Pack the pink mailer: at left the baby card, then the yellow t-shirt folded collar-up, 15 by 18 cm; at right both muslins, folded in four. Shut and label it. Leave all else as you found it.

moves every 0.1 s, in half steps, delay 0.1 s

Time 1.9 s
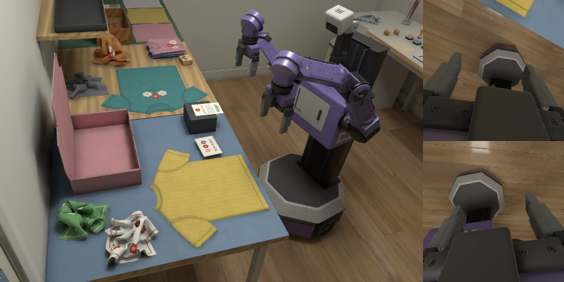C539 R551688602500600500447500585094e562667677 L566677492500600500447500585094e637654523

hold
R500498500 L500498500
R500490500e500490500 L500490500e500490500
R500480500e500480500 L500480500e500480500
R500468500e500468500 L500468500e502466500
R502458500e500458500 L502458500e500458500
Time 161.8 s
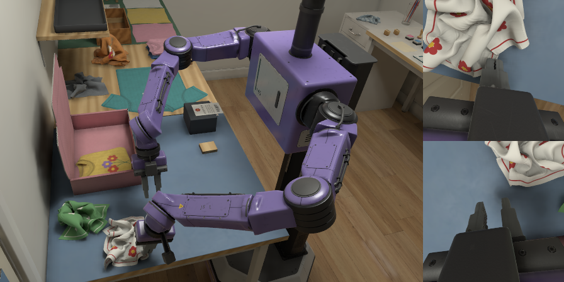C539 R473703432509596472404500471025e482633529 L474714393476596514594519529002e563630366

R527482531 L533432503
R521488524 L533438501501502496500
R518488519 L531434502501502494500
R516490519 L533432503502500491500
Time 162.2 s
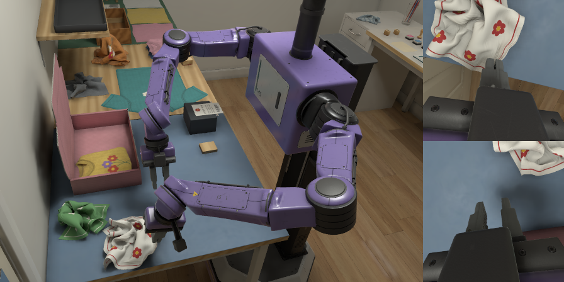C539 R477700437509596472404500471025e480631535 L480702393477596514594518529002e570627364

R516490519 L536432505502500491500
R514492518 L537436503502500491500
R515492515 L539442502502500491500
R515494513 L541452502502500491500
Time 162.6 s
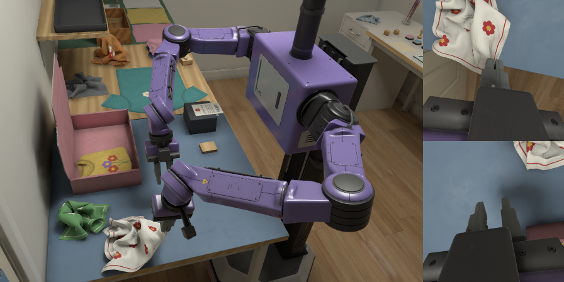C539 R480698440509596472404500471025e479629538 L486690394481597515595514529002e576623363

R517496513 L542462506502500491500
R519498512 L544474507
R521498512498500500500 L549486510
R523498512496500499500e496506521 L560494514
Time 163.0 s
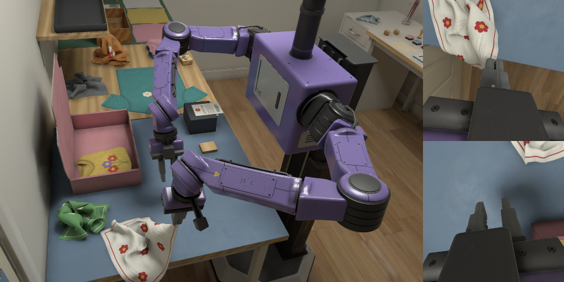C539 R483698442509595472404500471025e479627540 L494685395485598516595510529002e583622362

R526500509491500498500e495512527 L571498516
R530500508489500496500 L575500519
R528502509489498496500 L575502519
R522500508489498496500 L562500516
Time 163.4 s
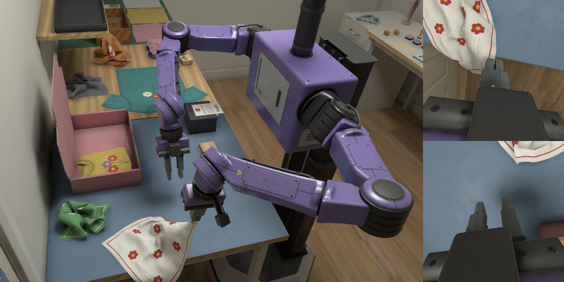C539 R488698444511593466404500471025e478629545 L507685398485598516595510529002e595625361

R515500505 L545500511
R509500502496500499500 L524500507
hold
L502500502
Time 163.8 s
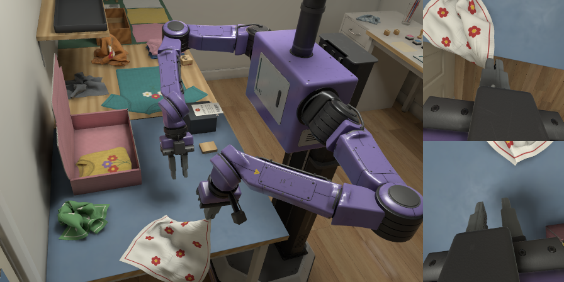C539 R490698444512592463404500470025e478630547 L513685399485598516595510529002e600628362

hold
hold
hold
hold
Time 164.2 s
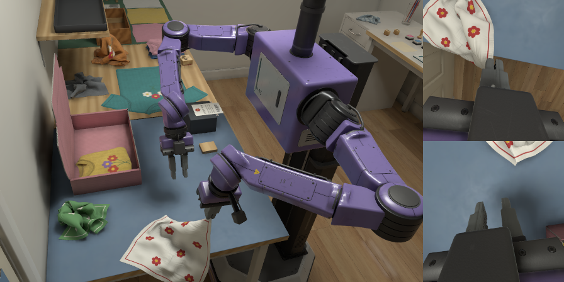C539 R490698444512592463404500470025e478630547 L513685399485598516595510529002e600628362

R502498502
hold
R502498502
hold
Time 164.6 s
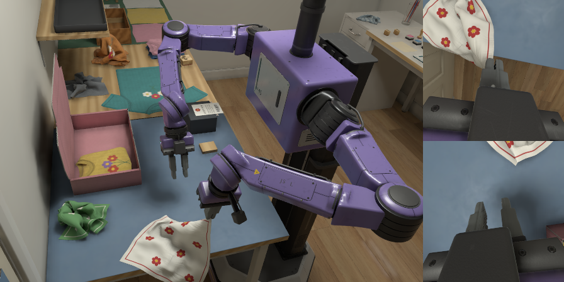C539 R491698445512592463404500470025e478629547 L513685399485598516595510529002e600628362

hold
R502498508 L496492503
R504494518498500498500 L493480506500500498500
R506490531496500499500 L486462509
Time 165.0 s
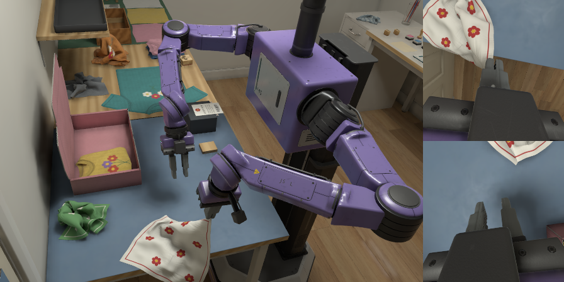C539 R491697446512592463404500470025e478629548 L513684399485598516595509529002e599627362

R509488543494500499500 L478448515499500496500
R511486553493500497500 L473434520497500495500e454474497
R514484558493500497500 L470426522497500495500e447466501
R515484562493500495500 L468422525497500495500
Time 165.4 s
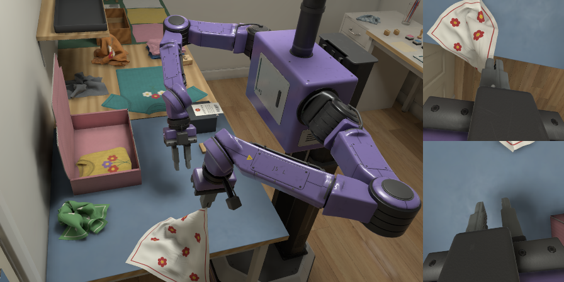C539 R493695454513590459404500471025e479628559 L508673402488598515595507529002e592623361

R514486560491500498500e514508577 L466422523497500495500
R514488556491500496500 L468426525497500495500
R512490551491500496500 L470430524497500495500
R510492547489500496500 L471430526499500494500
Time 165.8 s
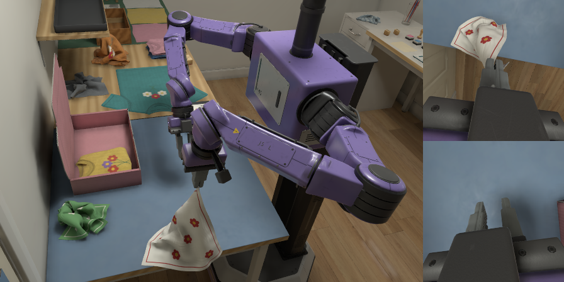C539 R495692465514587454404500471025e482629572 L503659407491599513596505529002e582614363

R509492545487500495500 L467428527499500494500
R511492545483500495500 L465424530497500495500
R511492545482500493500 L466426532497500495500
R510494541483500495500 L468430531497500495500
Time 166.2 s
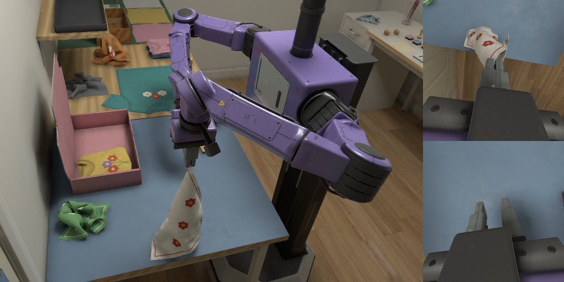C539 R497691473517582445404500471025e487632586 L497646412495599511596501529002e573604368

R507494535485500495500 L473440526e459462529
R508496527489500496500 L477454519498500498500e468474523
R506496517491498498500 L484468511500500498500
R504498507496498499500 L491482506
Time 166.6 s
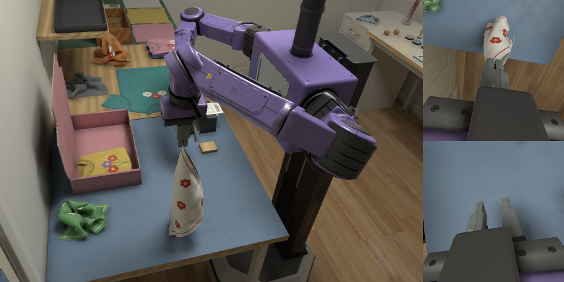C539 R499690478518577439404500471025e493633594 L492637416497599510596500529002e567598373

hold
hold
R500500500
hold
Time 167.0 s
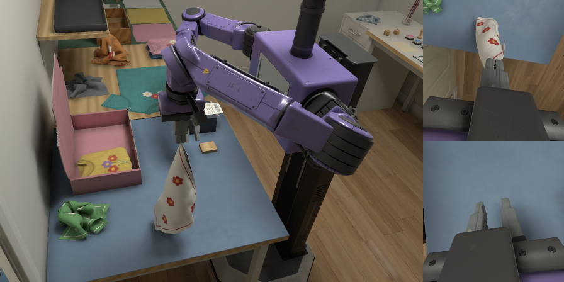C539 R499690478519576438404500470025e493634595 L492636416498599510596499529002e566598373

hold
hold
hold
hold
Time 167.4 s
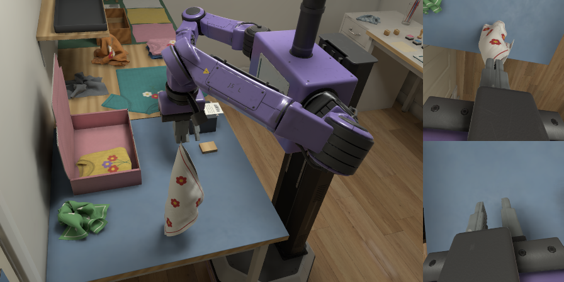C539 R499690478519576438404500470025e493634595 L492636416498599510596499529002e566598373

hold
hold
hold
hold
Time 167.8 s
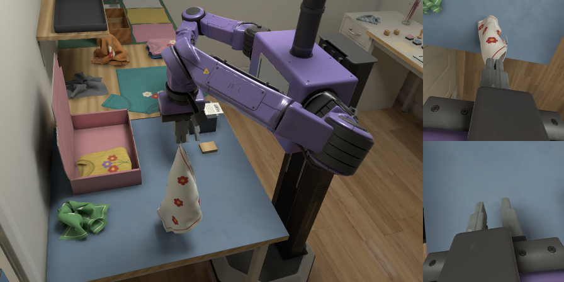C539 R499690478519576438404500470025e493634595 L492636416498599510596499529002e566598373

hold
hold
hold
hold
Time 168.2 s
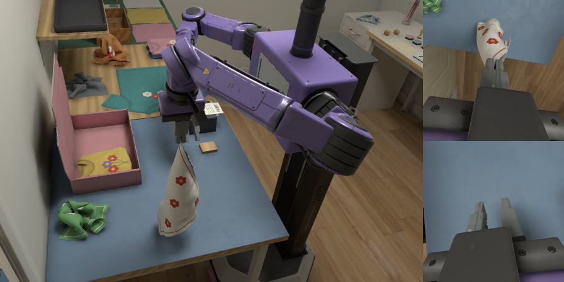C539 R499690478519576438404500470025e493634595 L492636416498599510596499529002e566598373

hold
hold
hold
hold
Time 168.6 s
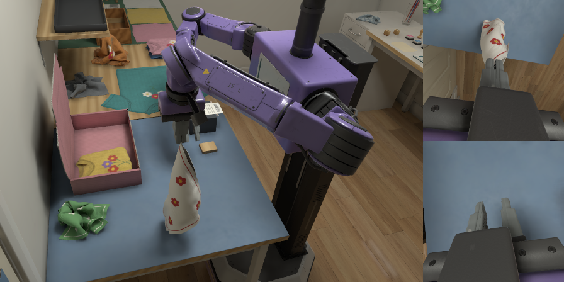C539 R499690478519576438404500470025e493634595 L492636416498599510596499529002e566598373

hold
hold
hold
hold
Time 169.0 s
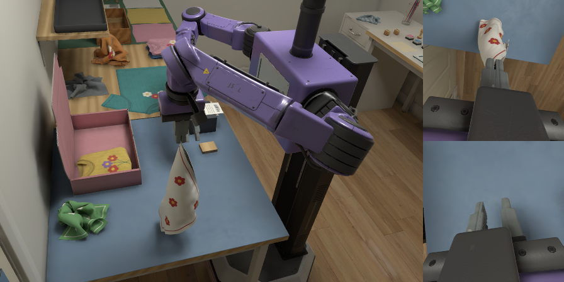C539 R499690478519576438404500470025e493634595 L492636416498599510596499529002e566598373

hold
hold
hold
hold
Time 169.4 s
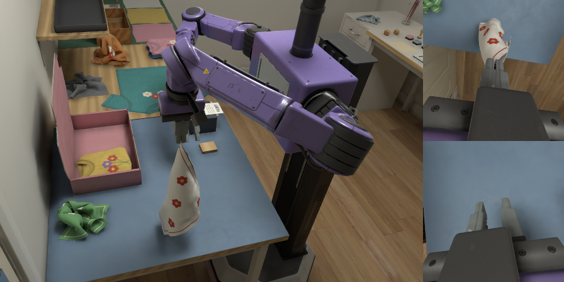C539 R499690478519576438404500470025e493634595 L492636416498599510596499529002e566598373

hold
hold
hold
R493498507502500500500 L506500511500496500500
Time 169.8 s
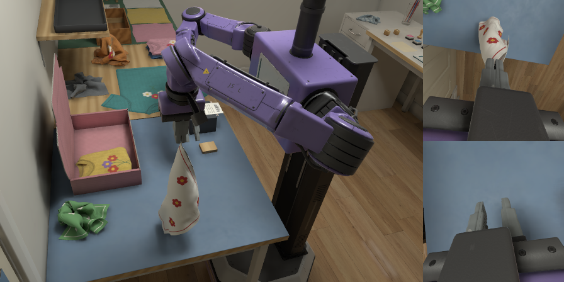C539 R499690478519576438404500470025e493634595 L492636416498599510596499529002e566598373

R485496517506500501500 L513498522500492500500
R472494532511500504500 L525496542500484500500
R463490546515500505500 L534492558500478500500
R450488557520500506500e517486521 L544490577500474500500
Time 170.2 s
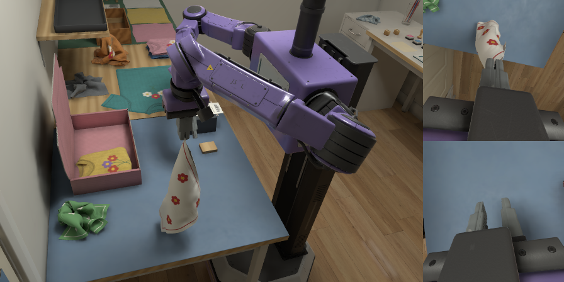C539 R495689483518580443404500470025e495632597 L495636422497599510593500537002e568595374

R444486565524500507500e517488521 L551490588500470500500
R442486565524500507500 L553492591500468500500
R444486565524500507500 L553494591500468500500e505464525
R448488556522500508500 L550494584500470498500e501466526
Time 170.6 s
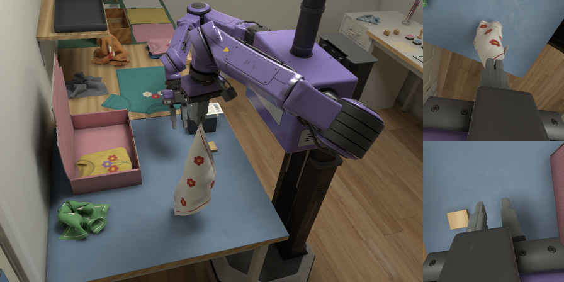C539 R485687495514588455404500471025e498629601 L505634438494600508584500554002e570589378

R455488548520500506500 L546496576502472498500
R463490536515500505500 L540498565502476500500
R471492526513500503500 L537502560502480500500
R476492521511500504500 L536504554500482500500
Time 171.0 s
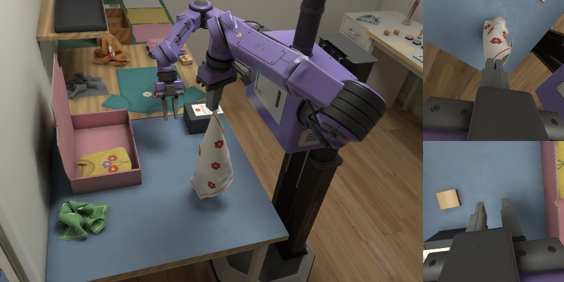C539 R477685502511593464404500471025e499628601 L512634451494600507575500567002e570583383

R477492519511500504500 L535506552500482500500
R477492517509500502500 L533510550500482500500
R480492514507500503500 L530512547502484500500
R484494511507500503500 L526514539502486500500
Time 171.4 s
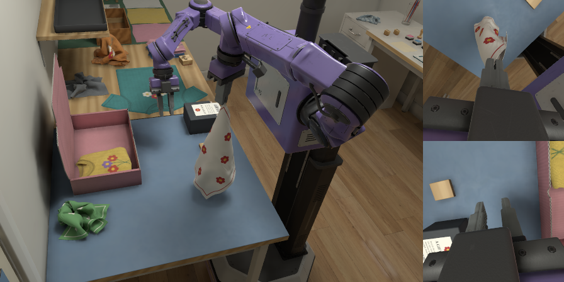C539 R474683505510595469404500470025e498626601 L518635460493600506567500574002e571578388

R488496511 L521516531502488500500
R491498506 L514518520e491496508
R496498503502500500500 L503522505
L491528484504504497500
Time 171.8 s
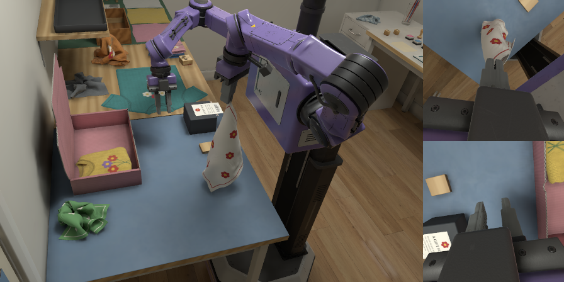C539 R472683507509595471404500470025e498626600 L521639464493600506563500578002e570576390

L477536460507508494500
L466544442511512492500
R500500498 L461548430510512490500
L459550431509512492500
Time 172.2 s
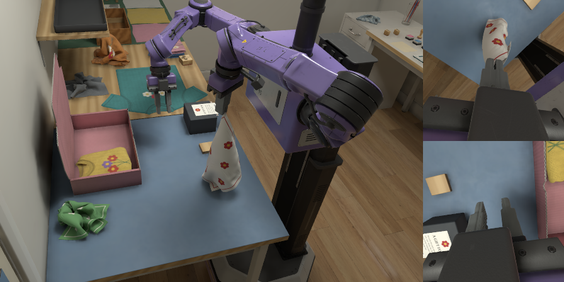C539 R472683507509595472404500471025e498625600 L516646455498599512567493574002e568584382

L465548440507512493500e492554461
L478532462
L490516482502504498500
hold
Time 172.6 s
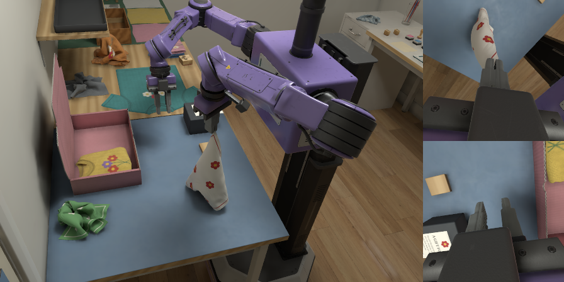C539 R472683507509595472404500471025e498626600 L511652447502599515571488570002e567592377

hold
hold
hold
hold
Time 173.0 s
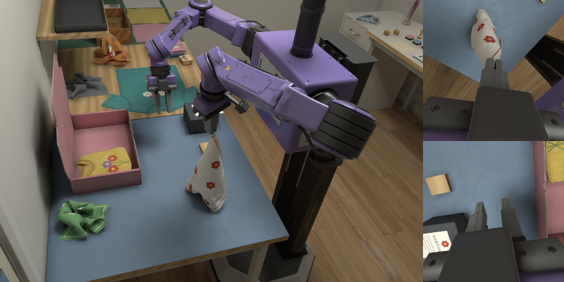C539 R472683507509595472404500471025e498626600 L511652447502599515571488570002e567592377

hold
hold
hold
L490516482502504500500
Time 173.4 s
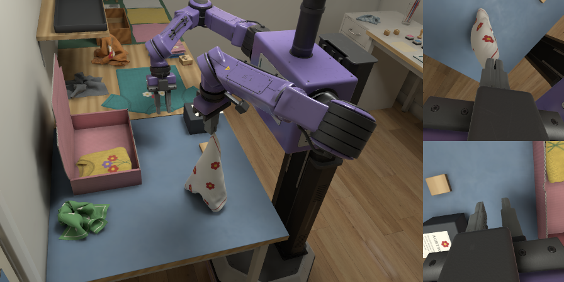C539 R472683507509595472404500471025e498626600 L511652447502599515571488570002e567592377

L478536464505508497500
L471550449507510494500
L468554445507510494500
L471554447505512495500
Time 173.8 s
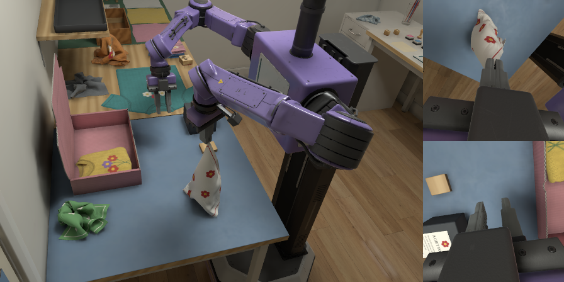C539 R472683507509595472404500471025e498626600 L507660440505598519574484565002e566598374

L471554449505512495500
L471554449503512495500e485542487
L469554447503510495500
L469554447504510497500
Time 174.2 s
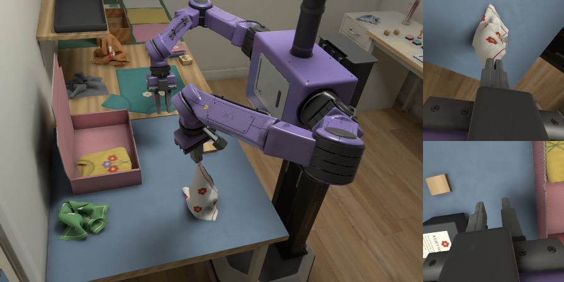C539 R472683507509595472404500471025e498626600 L501669431510597521578479559002e564605371

L471554447505512497500
L471554449505512497500
L471554447504512497500
R499500496 L468554445502512498500
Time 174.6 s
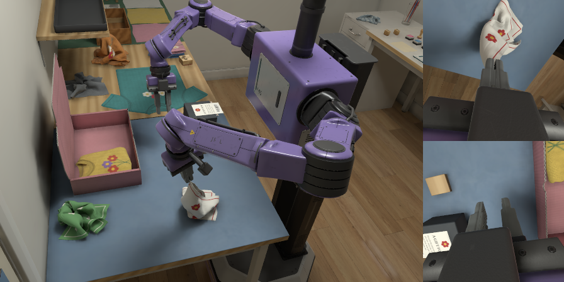C539 R472683507509595472404500471025e498626600 L496679421514596523582475552002e561611370

R500500490 L466556442502514498500
R500500478 L463558438504514497500
R498500468 L460562433504516497500e472544504
R497500456 L459564429504516499500e469544506
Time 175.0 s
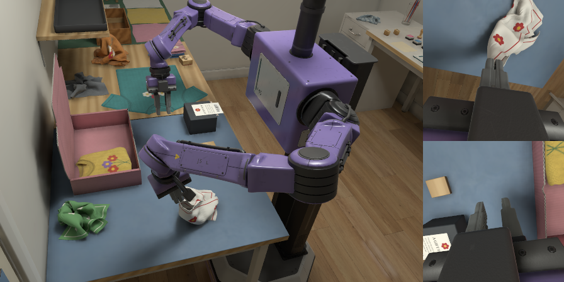C539 R471683504509595472404500470025e496625598 L489690410518595524585473544002e556616371

R497500445 L458566427502518500500e464546512
R498500441 L459564429502516500500
R498500441 L460560435502516500500
R497498445 L464552442502514500500
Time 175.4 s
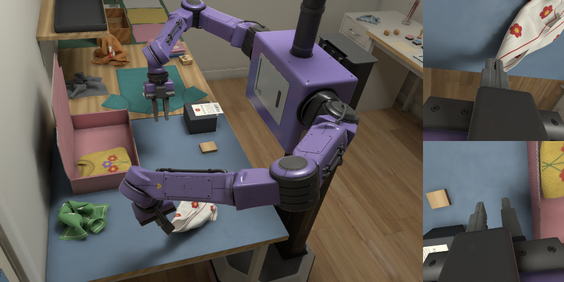C539 R471683494509596472404501470025e490624589 L482701397522595524589471535002e549624374

R498498451e477498460 L470544451502512500500
R499498464e484502471 L478532462500510500500
R499500474e487506476 L485522475
Re493504487 L491510487
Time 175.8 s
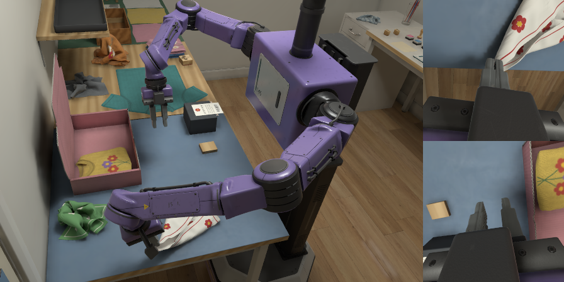C539 R470683486509596472404501470025e486623583 L477708390524594523591470528002e544629377

hold
hold
hold
hold
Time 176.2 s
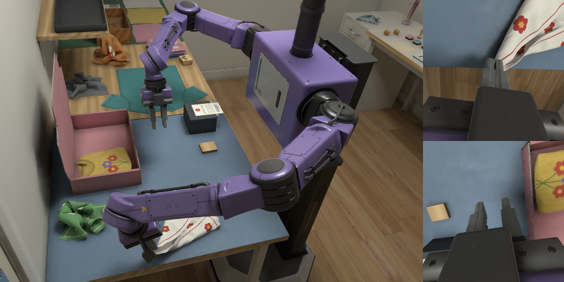C539 R470683486509595472404500470025e486624582 L477709389524594523591470528002e543630378

R500500500
hold
R502500498
R506502491502504500500
R512506481502508502500
R521510465504514501500
R530516449506520501500
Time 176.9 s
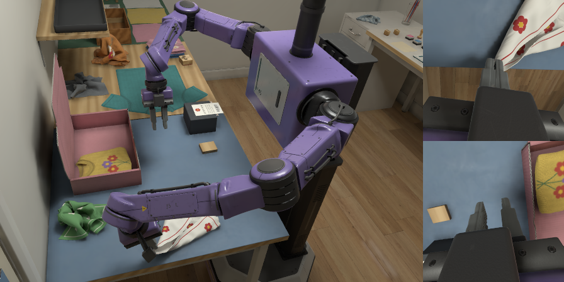C539 R472683483508596472404500474025e485623579 L477709389524594523591470528002e543630378

R539520433509526502500
R547524421511530502500e476484411
R552528414511534502500
R553530412511534502500
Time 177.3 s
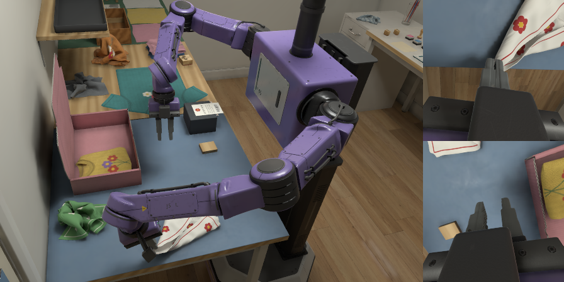C539 R479687471503597477401501490025e480620564 L477709389524594523591470528002e543630378

R554532413511534502500
R552534416510532500500e502488381
R549538423510530498500e508500390
R547542429508528498500e513510395
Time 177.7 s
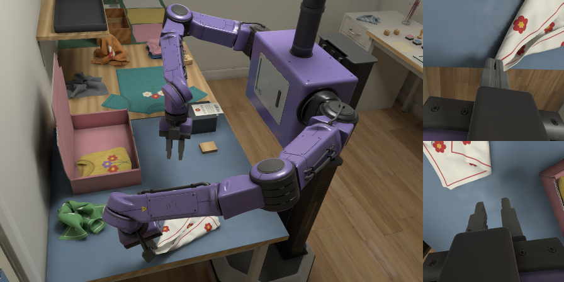C539 R488693456499599484401500510025e480617543 L477709389524594523591470528002e543630378

R545552432510526498500e518516400
R545560432510526498500e524526399
R545564432510524498500e531534400
R542564436508522498500e533538412
